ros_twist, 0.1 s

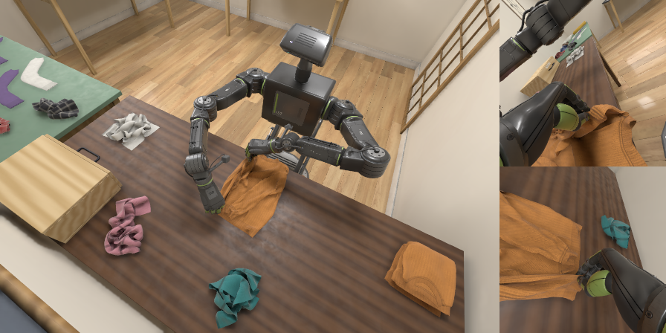R 626 -70 56, -7 -14 -99, 46 88 -15, 0, tips 16 48 121, 23 57 126, 3 54 124, -13 50 122, -27 51 109. L 338 -61 64, 6 -24 -97, -19 95 -25, 0, tips 15 -40 124, 22 -53 126, 3 -49 125, -13 -47 122, -28 -49 109. Base. Camera 910 191 886, -51 -23 -83, -48 88 5

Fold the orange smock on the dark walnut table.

right_twist: {linear: {x: -0.002, y: 0.048, z: -0.003}, angular: {x: -0.09, y: 0.05, z: 0.01}}
right_gripper: {position: 0.000}
right_thumb: {thumb_x: 0.000, thumb_y: 0.000, thumb_z: 0.000}
right_index: {index_x: 0.000, index_y: 0.000, index_z: 0.000}
right_middle: {middle_x: 0.000, middle_y: 0.000, middle_z: 0.000}
right_ring: {ring_x: 0.000, ring_y: 0.000, ring_z: 0.000}
right_little: {little_x: 0.000, little_y: 0.000, little_z: 0.000}
left_twist: {linear: {x: -0.003, y: 0.048, z: -0.013}, angular: {x: -0.27, y: -0.03, z: 0.00}}
left_gripper: {position: 0.000}
left_thumb: {thumb_x: 0.000, thumb_y: 0.000, thumb_z: 0.000}
left_index: {index_x: 0.000, index_y: 0.000, index_z: 0.000}
left_middle: {middle_x: 0.000, middle_y: 0.000, middle_z: 0.000}
left_ring: {ring_x: 0.000, ring_y: 0.000, ring_z: 0.000}
left_little: {little_x: 0.000, little_y: 0.000, little_z: 0.000}
cmd_vel: {linear: {x: 0.000, y: 0.000}, angular: {z: 0.00}}
